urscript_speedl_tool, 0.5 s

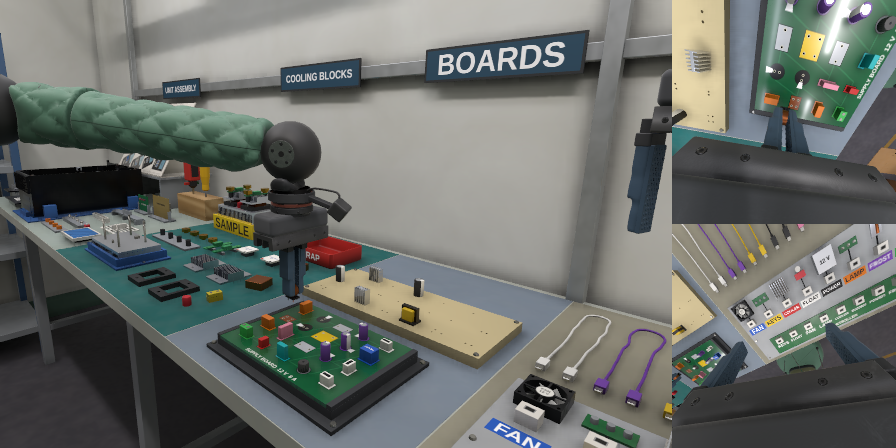R 296 76 307, 0 100 0, 49 0 -87, 110. L -64 250 625, 0 100 0, -70 1 -72, 7. Camera 308, 0 23 97, 100 -1 0

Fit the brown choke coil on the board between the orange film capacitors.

speedl(in_tool([0.000, -0.001, 0.000, 0.00, 0.00, 0.00]), a=5) # right
rq_move(0) # right
speedl(in_tool([0.010, 0.023, 0.030, 0.00, 0.00, 0.00]), a=5) # left
rq_move(255) # left
